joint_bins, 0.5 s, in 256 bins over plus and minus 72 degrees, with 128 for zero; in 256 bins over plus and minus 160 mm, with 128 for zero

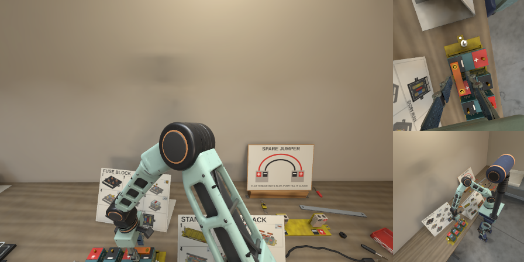R joints -31 42 30 111 -35 36 -6, 288 381 106, 0 0 -100, -100 0 0, 40. Torso joints 450. Base. Camera 12 135 797, 90 0 -44, 0 -100 0

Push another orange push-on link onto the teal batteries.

145 106 144 131 147 147 113 74 128 128 128 128
